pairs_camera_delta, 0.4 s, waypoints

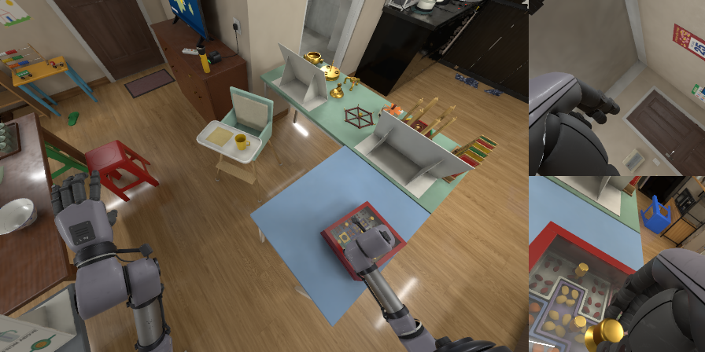R 434 249 734, 3 47 88, 94 -32 14, 19, tips 15 29 124, 22 64 125, 5 62 125, -12 42 56, -28 40 51. L -409 49 445, -51 -42 75, 5 86 51, 96, tips 15 12 123, 26 -105 124, 5 -106 125, -16 -106 122, -40 -102 103. Base. Camera 863, 0 -48 -88

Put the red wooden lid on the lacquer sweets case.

R: position x=+1 y=+4 z=+8 grip=-15 thumb thumb_x=+0 thumb_y=+14 thumb_z=-4 index index_x=+0 index_y=-7 index_z=-2 middle middle_x=+0 middle_y=-8 middle_z=-3 ring ring_x=+0 ring_y=+0 ring_z=+0 little little_x=+0 little_y=+0 little_z=+0 | L: position x=+0 y=+0 z=+0 rotation rx=-0.1 ry=+0.0 rz=-0.1 | base forward=+0 left=+0 turn_left=+0.0
